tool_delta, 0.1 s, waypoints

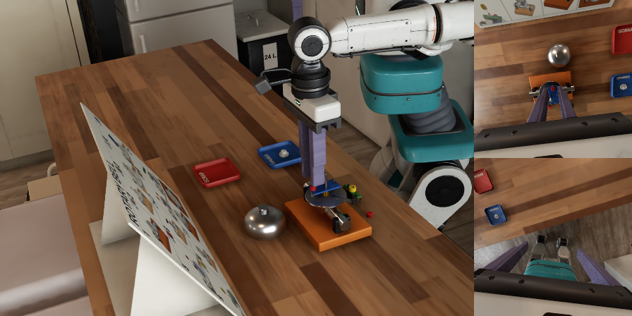R 112 450 1505, 0 100 0, 7 0 100, 128. L 87 589 940, 0 100 0, -36 0 93, 24. Base. Camera 1616, -5 50 87, 100 9 0

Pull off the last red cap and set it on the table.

R500500500 L500500519500500499500 B500500500
